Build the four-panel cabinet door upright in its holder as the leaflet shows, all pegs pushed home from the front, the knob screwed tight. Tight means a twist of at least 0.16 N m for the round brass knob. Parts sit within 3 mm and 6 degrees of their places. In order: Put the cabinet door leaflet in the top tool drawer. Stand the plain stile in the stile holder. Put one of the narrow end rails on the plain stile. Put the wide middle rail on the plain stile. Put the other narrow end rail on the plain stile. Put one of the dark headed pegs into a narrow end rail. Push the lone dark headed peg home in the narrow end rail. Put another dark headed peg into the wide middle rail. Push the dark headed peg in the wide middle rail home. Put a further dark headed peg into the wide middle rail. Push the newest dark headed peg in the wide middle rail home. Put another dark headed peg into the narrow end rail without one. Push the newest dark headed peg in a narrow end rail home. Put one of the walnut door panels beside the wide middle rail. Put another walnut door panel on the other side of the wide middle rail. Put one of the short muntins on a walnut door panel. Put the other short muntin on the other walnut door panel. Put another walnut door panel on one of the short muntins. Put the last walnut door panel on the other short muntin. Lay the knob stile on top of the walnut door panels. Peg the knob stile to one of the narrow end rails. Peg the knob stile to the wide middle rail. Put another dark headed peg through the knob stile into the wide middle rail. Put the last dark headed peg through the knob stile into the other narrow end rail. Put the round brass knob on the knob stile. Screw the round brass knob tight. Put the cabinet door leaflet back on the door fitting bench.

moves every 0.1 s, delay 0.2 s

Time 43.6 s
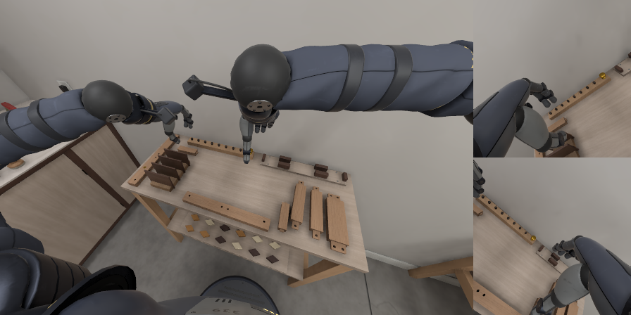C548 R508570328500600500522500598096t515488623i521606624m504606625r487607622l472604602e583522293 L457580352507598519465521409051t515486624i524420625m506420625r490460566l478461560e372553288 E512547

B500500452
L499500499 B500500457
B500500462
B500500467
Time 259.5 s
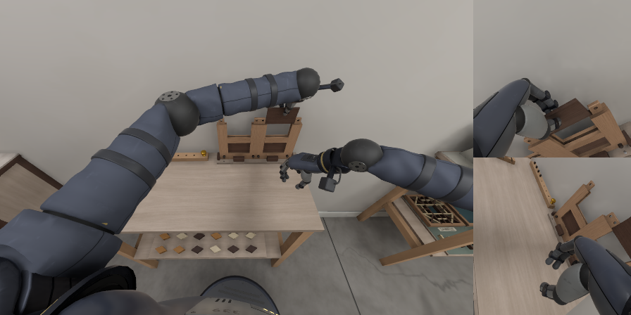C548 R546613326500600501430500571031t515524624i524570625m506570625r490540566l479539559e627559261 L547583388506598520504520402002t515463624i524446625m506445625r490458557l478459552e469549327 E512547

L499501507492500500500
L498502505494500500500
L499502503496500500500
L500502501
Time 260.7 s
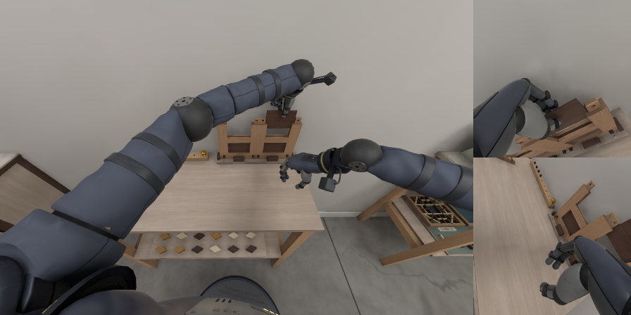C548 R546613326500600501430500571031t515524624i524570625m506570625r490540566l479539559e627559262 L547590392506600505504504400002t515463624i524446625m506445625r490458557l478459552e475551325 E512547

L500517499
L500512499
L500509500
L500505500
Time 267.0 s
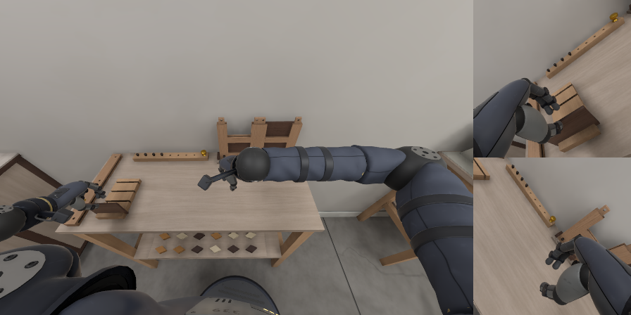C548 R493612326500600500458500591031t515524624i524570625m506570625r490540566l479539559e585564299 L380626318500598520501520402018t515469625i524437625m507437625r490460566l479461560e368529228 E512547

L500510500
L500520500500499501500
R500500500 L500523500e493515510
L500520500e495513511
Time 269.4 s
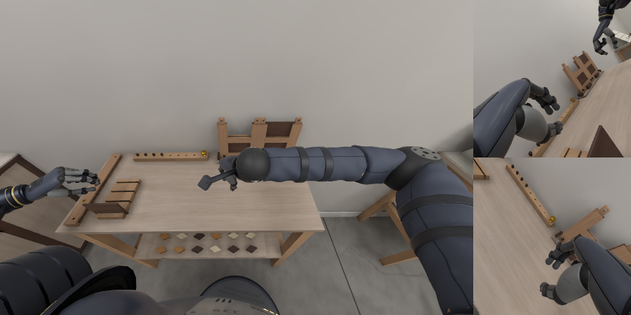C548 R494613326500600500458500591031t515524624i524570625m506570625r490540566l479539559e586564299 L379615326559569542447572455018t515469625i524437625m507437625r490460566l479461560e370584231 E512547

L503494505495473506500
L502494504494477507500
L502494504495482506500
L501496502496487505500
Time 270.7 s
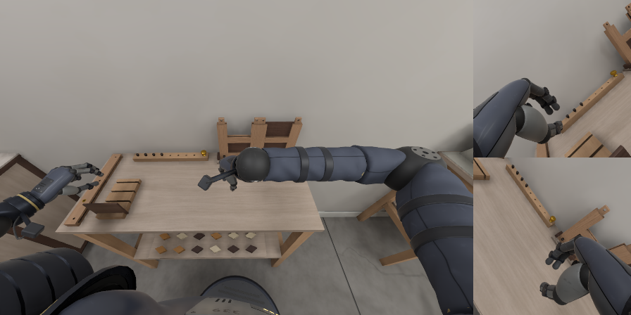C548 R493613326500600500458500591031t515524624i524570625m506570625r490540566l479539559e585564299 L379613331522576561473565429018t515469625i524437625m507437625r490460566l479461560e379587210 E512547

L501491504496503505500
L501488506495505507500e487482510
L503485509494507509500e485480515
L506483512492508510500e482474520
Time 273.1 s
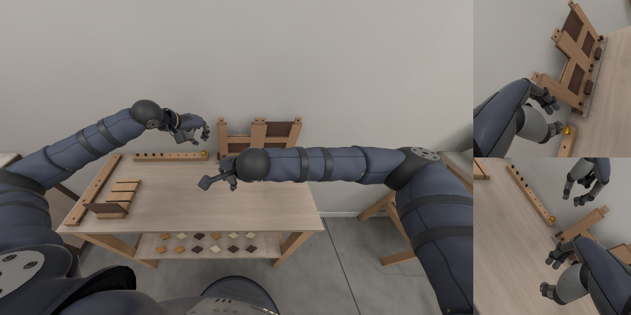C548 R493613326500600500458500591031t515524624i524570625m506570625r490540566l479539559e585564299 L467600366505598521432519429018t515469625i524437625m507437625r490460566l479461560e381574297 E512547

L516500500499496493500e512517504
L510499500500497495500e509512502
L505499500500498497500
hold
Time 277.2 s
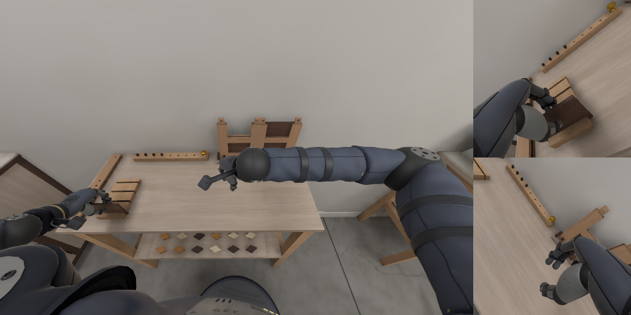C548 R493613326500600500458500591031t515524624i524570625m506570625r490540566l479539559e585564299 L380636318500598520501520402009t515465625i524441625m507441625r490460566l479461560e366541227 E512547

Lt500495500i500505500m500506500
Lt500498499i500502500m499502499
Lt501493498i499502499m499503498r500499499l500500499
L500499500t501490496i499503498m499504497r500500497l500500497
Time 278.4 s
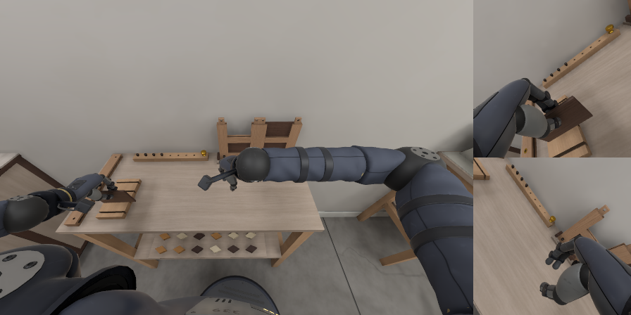C548 R493613326500600500458500591031t515524624i524570625m506570625r490540566l479539559e585564299 L393622325500597522501522403002t515462625i524445626m507446626r491460560l479460554e366531232 E512547

L548474526503500500500
L548474526503501500500r500499499l500499499
L548474526503501500500
L548474527503500500500
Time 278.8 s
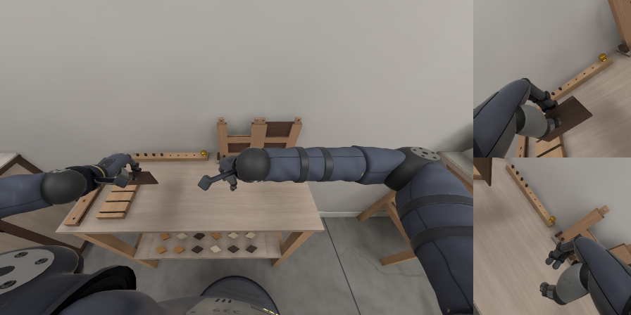C548 R493613326500600500458500591031t515524624i524570625m506570625r490540566l479539559e585564299 L414611337500597526501526403002t515462625i524445626m507446626r490459558l479460553e364534246 E512547

L547474527503500500500
L547473527503500500500
L548473527503500500500
L549474527503500500500
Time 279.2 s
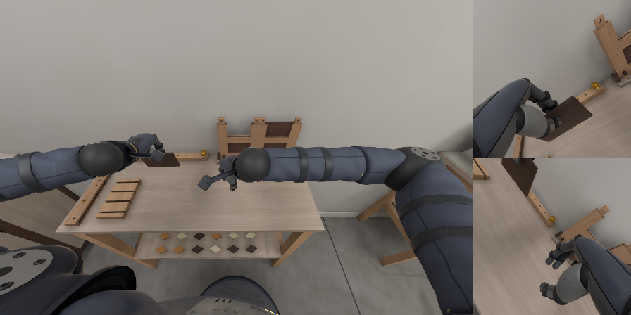C548 R493613326500600500458500591031t515524624i524570625m506570625r490540566l479539559e585564299 L435600348500595530500530405002t515462625i524445626m507446626r490459558l478459552e364551267 E512547

L549475527503500500500
L548475527503500500500e547522559
L549475526503500500500e550510554
L549475526503500501500
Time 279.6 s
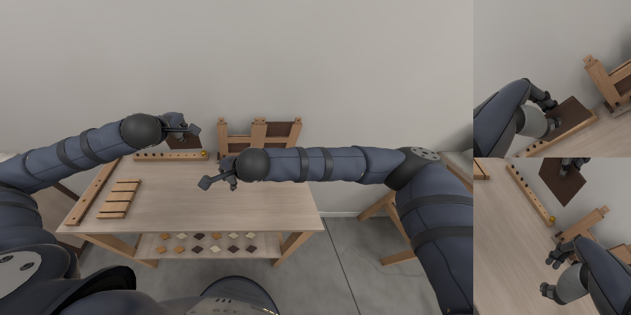C548 R493613326500600500458500591031t515524624i524570625m506570625r490540566l479539559e585564299 L456588360500594534501534406002t515462625i524445626m507446626r490459558l478459552e378570294 E512547

L549477527504500500500
L549478527504500500500
L550480527504500500500
L550482527505501500500
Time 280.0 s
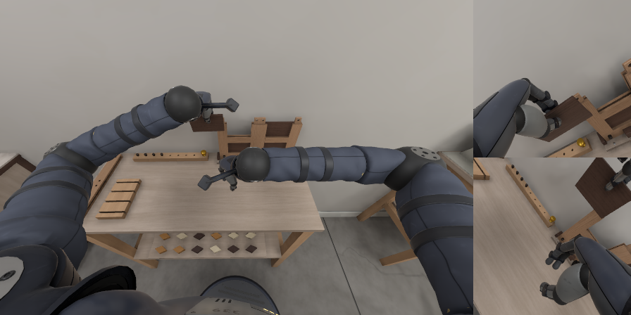C548 R493613326500600500458500591031t515524624i524570625m506570625r490540566l479539559e585564299 L481577373500592538501538408002t515462625i524445626m507446626r490459558l478459552e407572319 E512547

L547489525505501500500e542492517
L541496522505500500500e537493512
L528505515505500499500
L513511508
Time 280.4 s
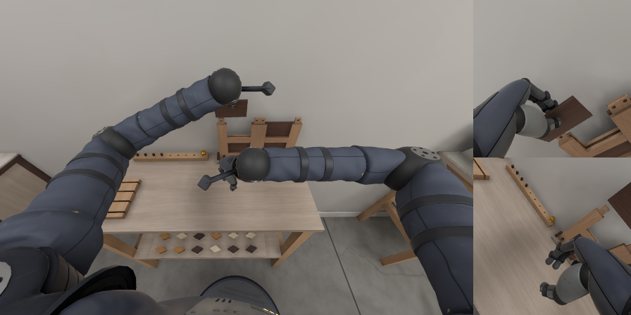C548 R493613326500600500458500591031t515524624i524570625m506570625r490540566l479539559e585564299 L499571383499590543500543410002t515462625i524445626m507446626r490459558l478459552e423570326 E512547

L503509503
hold
L499501500
L501500500
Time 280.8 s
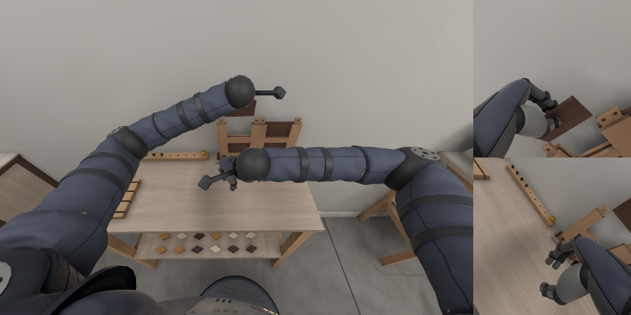C548 R493613326500600500458500591031t515524624i524570625m506570625r490540566l479539559e585564299 L505575387500589546500546411002t515462625i524445626m507446626r490459558l478459552e430571327 E512547

L501500500
L500501500499502501500
L500502500497503501500
L500506500497502501500
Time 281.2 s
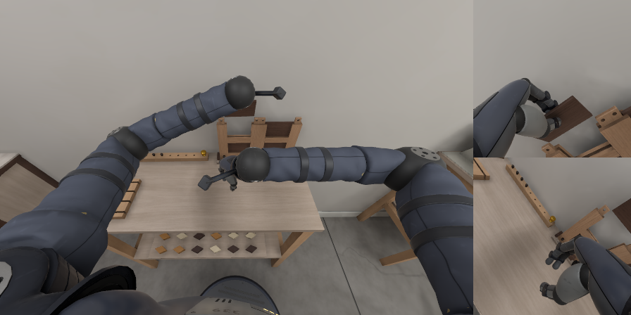C548 R493613326500600500458500591031t515524624i524570625m506570625r490540566l479539559e585564299 L505575387500589546500546411002t515462625i524445626m507446626r490459558l478459552e430571327 E512547

L500511500
L500514500
L500513500
L500508499
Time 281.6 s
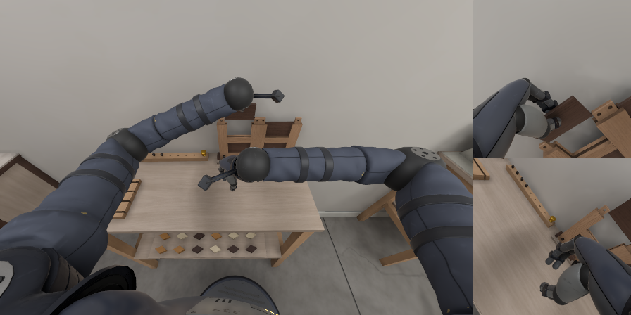C548 R493613326500600500458500591031t515524624i524570625m506570625r490540566l479539559e585564299 L505578387500590543497543410002t515462625i524445626m507446626r490459558l478459552e429572327 E512547

hold
hold
L499500500
L499501501499500500500
L499502500
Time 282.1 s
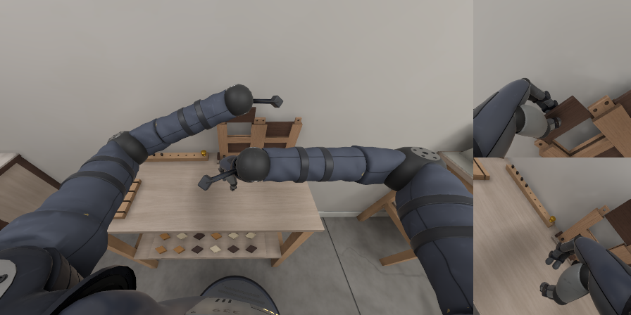C548 R493613326500600500458500591031t515524624i524570625m506570625r490540566l479539559e585564299 L505581387500590543497543410002t515462625i524445626m507446626r490459558l478459552e429574327 E512547

L500503500
L500502499
hold
L500500499
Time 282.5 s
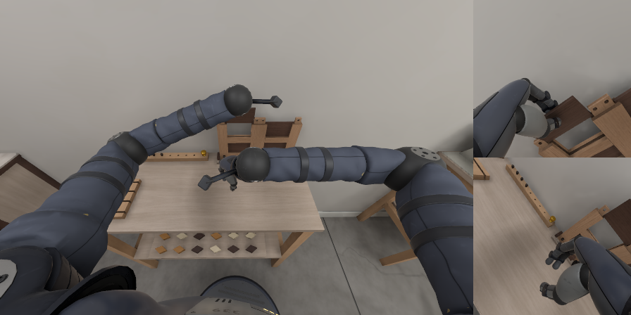C548 R493613326500600500458500591031t515524624i524570625m506570625r490540566l479539559e585564299 L505582387500591542497542409002t515462625i524445626m507446626r490459558l478459552e429574326 E512547

L500500499498500500500t500491497i499505498m499504498r500499499
L499499503493500500500
L498498507489500500500
L501498509487500500500
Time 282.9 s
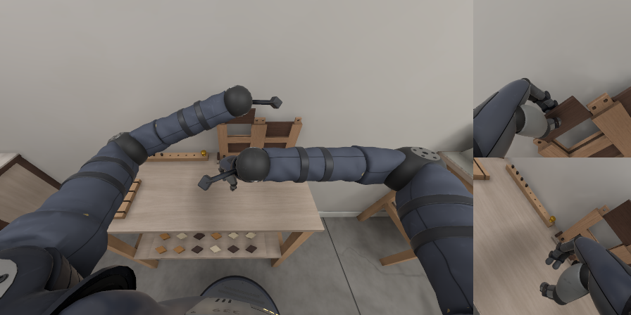C548 R493613326500600500458500591031t515524624i524570625m506570625r490540566l479539559e585564299 L505583386500591541497541409002t515462625i524445626m506446626r490458557l478459552e429574326 E512547

L503499509488500500500e512488505
L501500508490500500500
L498501506492500500500
L498502504494500500500
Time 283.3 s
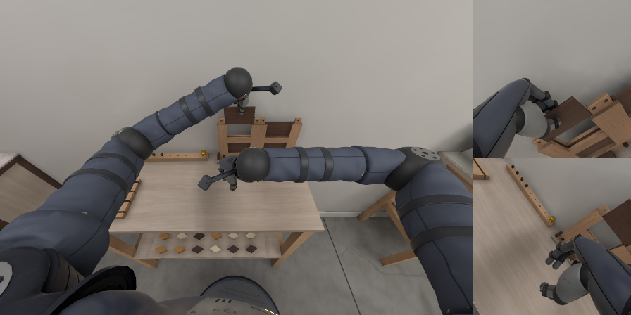C548 R493613326500600500458500591031t515524624i524570625m506570625r490540566l479539559e585564299 L505582390500597523497523403002t514463625i524446626m506446626r490458557l478459552e433569328 E512547

L500502504496500499500
hold
hold
hold
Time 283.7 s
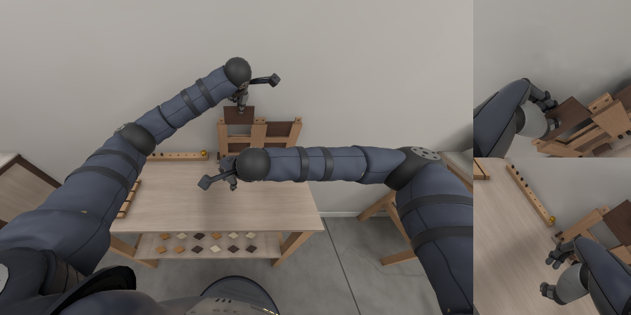C548 R493612326500600500458500591031t515524624i524570625m506570625r490540566l479539559e585564299 L505583391500599514497514401002t514463625i524446626m506446626r490458557l478459552e435569329 E512547

hold
L500511500
L500523500500499501500
L500529500
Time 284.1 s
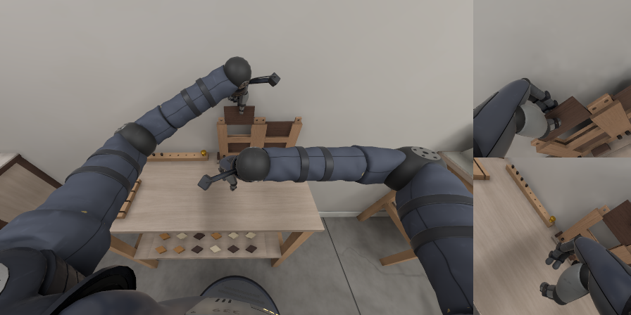C548 R493612326500600500458500591031t515524624i524570625m506570625r490540566l479539559e585564299 L505584391501599514497514401002t514463625i524446626m506446626r490458557l478459552e435569329 E512547

L501529500
L501524500
L500518499
L500513499
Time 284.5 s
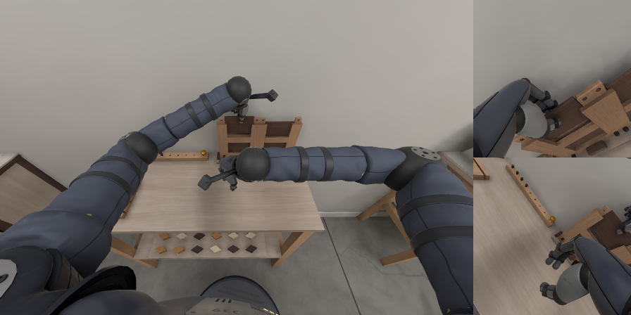C548 R493612326500600500458500591031t515524624i524570625m506570625r490540566l479539559e585564299 L505596391500599514498514401002t514463625i524446626m506446626r490458557l478459552e434575327 E512547

L500509500
L500505500
hold
hold
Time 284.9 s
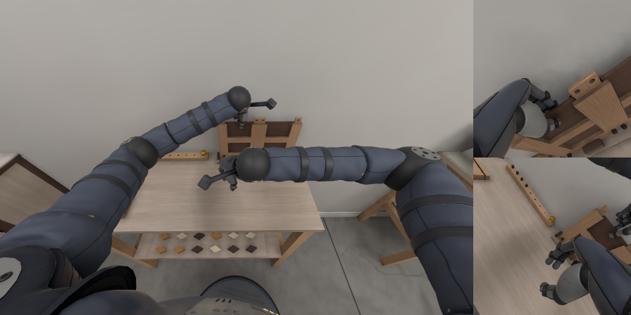C548 R493612326500600500458500591031t515524624i524570625m506570625r490540566l479539559e585564299 L505601391500599514497514401002t514463625i524446626m506446626r490458557l478459552e434578326 E512547

R497493505501502503500t500498500i500502500m500502500 Lt500495499i500502499m500502499
R494486511503504507500 Lt500501500i500501500m500501500
R490479517504507511500m500501500 Lt500502500i500499500m500499500
R487473520505509514500 L500499500t500503500i500497500m500497500
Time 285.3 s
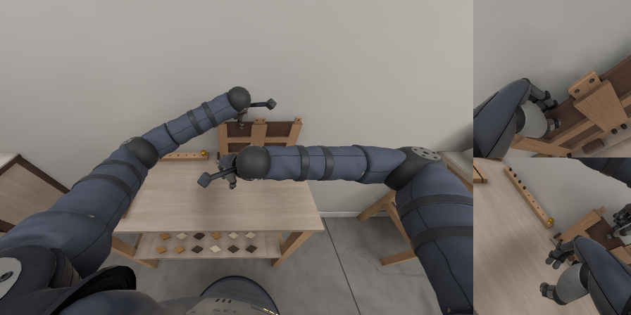C548 R492610328497600502460497592033t515523624i524571625m506571625r490540566l479539559e585564299 L505601391500599514498514401003t514463625i524445626m506446626r490458557l478459552e434578326 E512547

R486471522506509514500e497499501 L500489500t500503500i500496500m500496500e500491503
R487473521506508513500e495498502 L500477497t500505500i500493500m500493500r500500502l500500502
R489478516505506511500 L499474485t501503500i500495500
R493485511504505508500 L499476472r500502506l501503503
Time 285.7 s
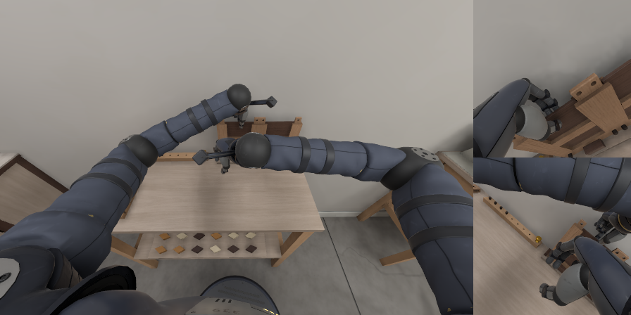C548 R485597338476596513475482595034t515522624i524572625m506571625r490540566l479539559e584564299 L505597391500599514498514401011t514467625i524441626m506441626r490458557l478459552e434575327 E512547

R496491505502503505500 L498477465499498500500r500501504l501502504
R499497501 L493478464499494500500r500500504
R500500500 L476478474500487499500t500500499m500500499r500500502l500500502
L459480484500481497500r500501503l500500502e479493497
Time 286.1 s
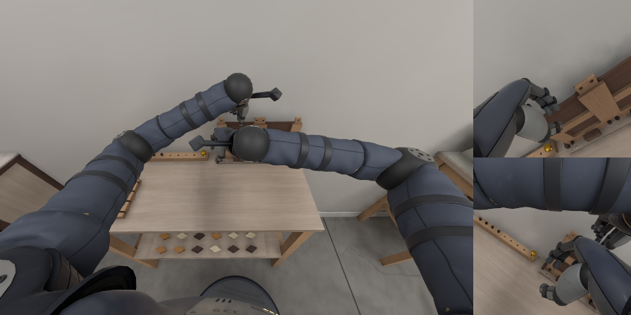C548 R483593342469594517481477595034t515522624i524572625m506571625r490540566l479539559e583565300 L504588379500599514500514401016t515469625i524438626m506437626r490459562l479461556e432574327 E512547

L446488488500479496500r500500502e466487494
L440496488500480497500r500500502e452479489
L438503488500482498500l500500501e445472483
L439508487500484498500e445472477
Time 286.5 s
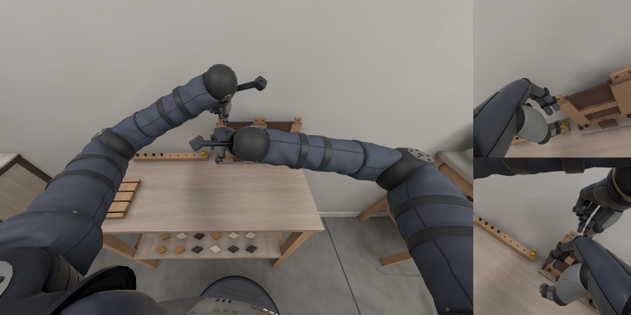C548 R483593342469594517481477595034t515522624i524572625m506571625r490540566l479539559e583565300 L485581372500599515527514405016t515469624i524438626m506438625r490459565l479461559e422570326 E512547

L441512487499485498500e450482473
L442514488499486498500e456495470
L442516488499487498500e459503466
L442518488500487498500e461501463
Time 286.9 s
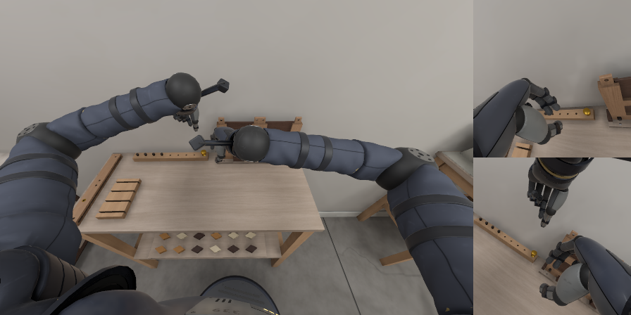C548 R483593342469594517481477595034t515522624i524572625m506571625r490540566l479539559e583565300 L459585367500599515549513414016t515469624i524438626m506438625r490459566l478461560e399560317 E512547

L443519488500487498500
L444520488500488498500
L444520488500488499500
L444522488500488499500
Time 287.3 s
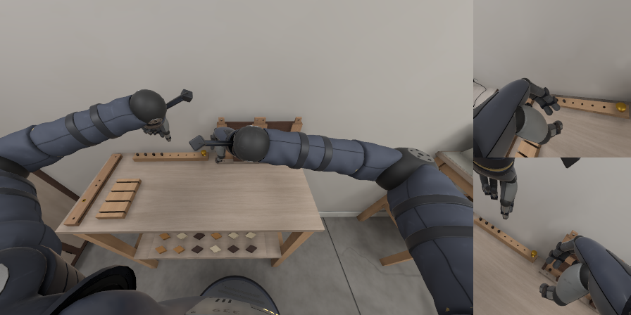C548 R483593342469594517481477595034t515522624i524572625m506571625r490540566l479539559e583565300 L434593362501599515566511425016t515469624i524438626m506438625r490459566l478461560e381561301 E512547

L445523488500488498500
L445523488500488498500
L445524489500488499500
L446525489501488499500
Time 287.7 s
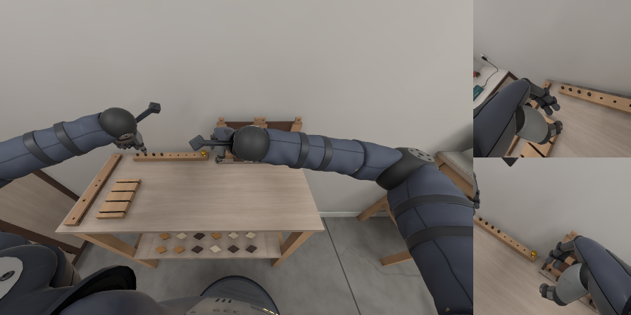C548 R483593342469594517481477595034t515522624i524572625m506571625r490540566l479539559e583565300 L409603357501599516578509439016t515469624i524438626m506438625r490459566l478461560e369558282 E512547

L446526489501488498500
L446527488500487498500
L447528488500486498500
L448529489500486498500
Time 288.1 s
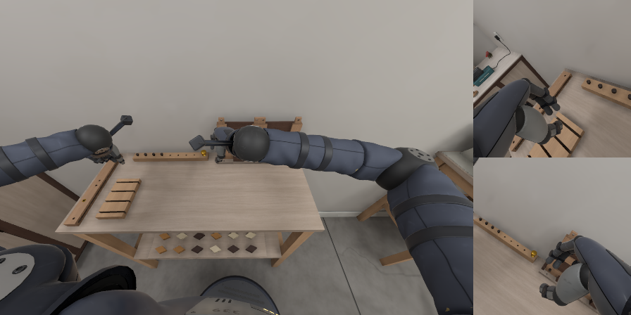C548 R483593342469594517481477595034t515522624i524572625m506571625r490540566l479539559e583565300 L385615353501599516589507454016t515469624i524438626m506438625r490459566l478461560e364553267 E512547

L449530490501485498500
R500500500 L449530489501484498500
L453531489500483498500
L459530491500482498500
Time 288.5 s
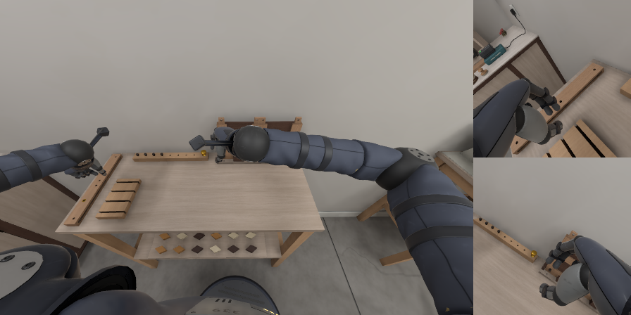C548 R483593342469594517481477595034t515522624i524572625m506571625r490540566l479539559e583565300 L362628348500599517597504475016t515469624i524438626m506438625r490459566l478461560e363550262 E512547

L472524495501485498500
L484515497501490499500
L493507498500495500500
hold
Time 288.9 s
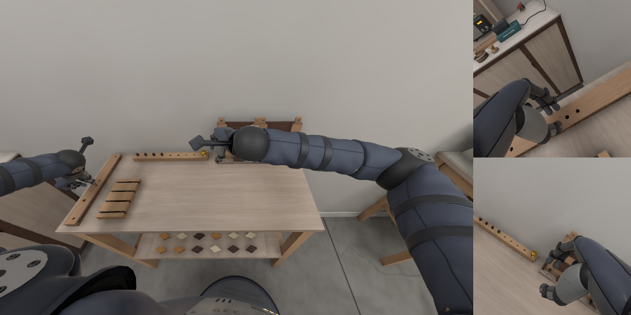C548 R483593342469594517481477595034t515522624i524572625m506571625r490540566l479539559e583565300 L346640345500598518600500498016t515469624i524438626m506438625r490459566l478461560e364553265 E512547

hold
L501499500500500500500
Lt500505500i500495500m500495500
L500501500t500513500i500487500m500487500
L500503500t500520500i500480500m500480500
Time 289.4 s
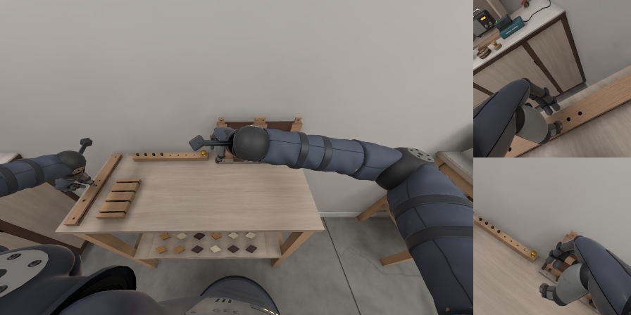C548 R483593342469594517481477595034t515522624i524572625m506571625r490540566l479539559e583565300 L345641345500598517600500501016t515469624i524438626m506437625r490459566l478461560e364554267 E512547

L501503500
L500503500t500509500
L500503500
L500503500
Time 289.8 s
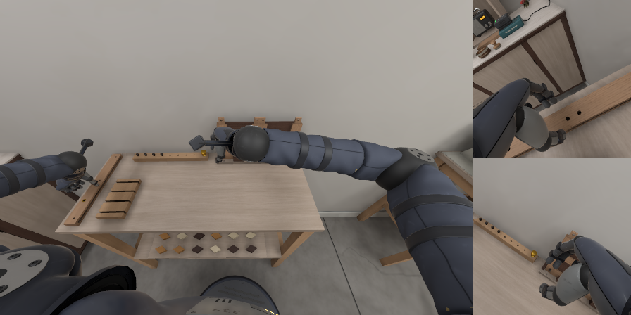C548 R483593342469594517481477595034t515522624i524572625m506571625r490540566l479539559e583565300 L345642345500598517600500501052t515487624i524419626m506419625r490459566l478461560e364554267 E512547

L500503499
L501504499
L501507500
L500511500
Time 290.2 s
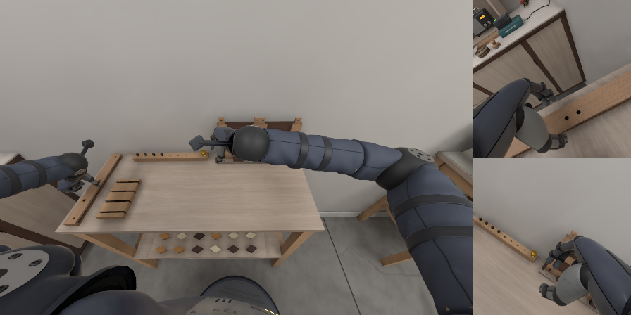C548 R483593342469594517481477595034t515522624i524572625m506571625r490540566l479539559e583565300 L345643345500598517600500501058t515490624i524417626m506417625r490459566l478461560e364555268 E512547

L500515500
L500516500
L500511500
L501504500
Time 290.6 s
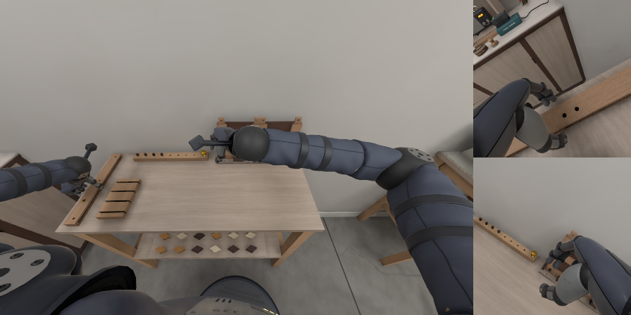C548 R483593342469594517481477595034t515522624i524572625m506571625r490540566l479539559e583565300 L345648345500598517600500501058t515490624i524417626m506417625r490459566l478461560e365556269 E512547

hold
hold
Lt500495500i500504500m500504500
Lt500494500i500505500m500505500
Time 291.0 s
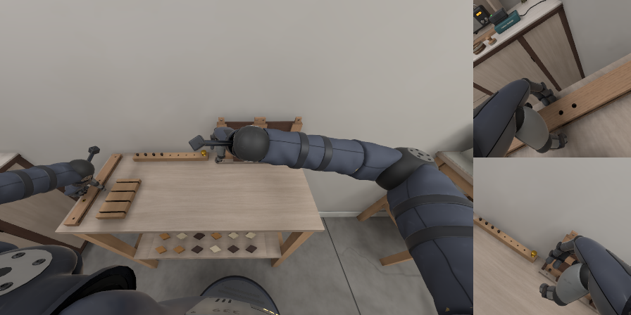C548 R483593342469594517481477595034t515522624i524572625m506571625r490540566l479539559e583565300 L345651345500599517600500501058t515490624i524417626m506417625r490459566l478461560e365558271 E512547

Li500505500
Lt500496500i500505500m500505500
Lt500496500i500506500m500505500
Li500506500m500505500
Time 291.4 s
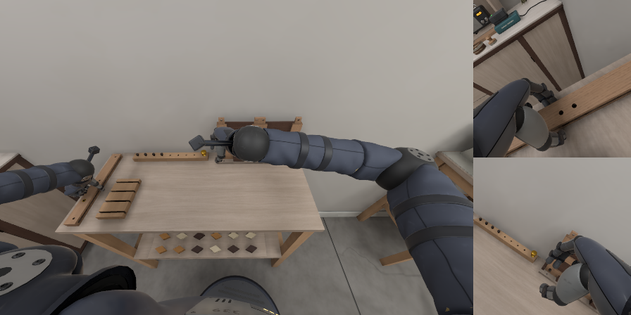C548 R483593342469594517481477595034t515522624i524572625m506571625r490540566l479539559e583565300 L345651345500598517600500501048t515484624i524422626m506421625r490459566l478461560e365558271 E512547

Lt500496500i500501500m500505500
Lt500496500m500505500
Lt500499500i500503500m501500500
Lt501489498i499508498m500505498r500500498l501500499
Lt502479495i499513497m500510496r500500497l501500497
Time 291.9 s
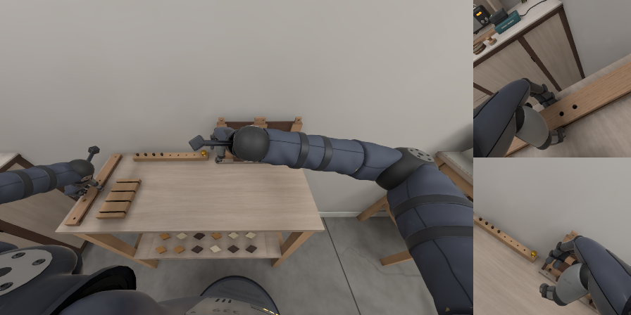C548 R483593342469594517481477595034t515522624i524572625m506571625r490540566l479539559e583565300 L345651345500598517600500501040t515481624i524426626m506427626r490459566l478461560e365558271 E512547

Lt502472492i498515496m499514495
L500498500m500512496r500500497l501500497
L500490500t502472492i498515497m500513496r500500497l501499497
L502481499
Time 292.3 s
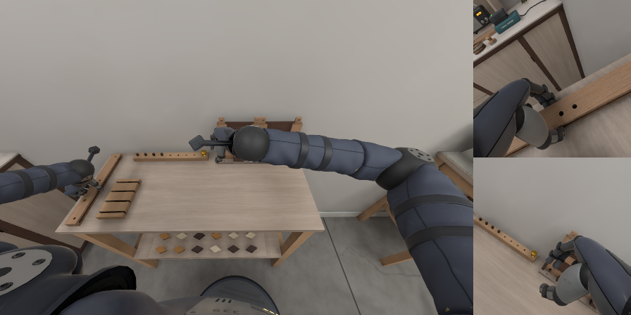C548 R483593342469594517481477595034t515522624i524572625m506571625r490540566l479539559e583565300 L345651345500599517600500501036t515479624i524428625m506428624r490460563l479461557e365558271 E512547

L515477498503503504500r500500497l500500498
L530476498506508509500m499513496l500500498
L546479498508512515500r499500497l500500498
L556482497510515518500
